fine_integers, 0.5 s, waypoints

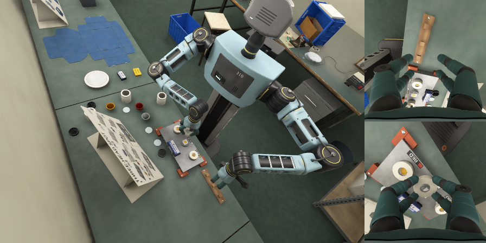R 326 7 96, 0 0 -100, -59 81 0, 24, tips 20 -19 129, 19 21 130, -19 21 130, -19 -21 130. L 419 286 152, 0 0 -100, 100 1 0, 46, tips 19 31 131, 19 -31 131, -19 -32 131, -19 31 131. Base. Camera 798 191 944, -49 -25 -84, -69 70 19
32613,656,9604,9656,-29876,-13,2371,1950,-1941,12942,1857,2051,13006,-1857,2052,13007,-1857,-2094,13013,41851,28588,15186,22108,22293,55,4586,1894,3092,13079,1857,-3114,13089,-1857,-3154,13097,-1857,3117,13140,0,0,0

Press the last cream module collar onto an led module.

36140,3600,7961,9665,-29908,-14,822,1700,475,11840,2157,-2049,10406,-1557,-1948,10506,-1557,2001,10318,41878,28646,15153,22109,22293,55,4608,1947,3126,13078,1857,-3151,13093,-1857,-3194,13082,-1857,3107,13146,7,0,1
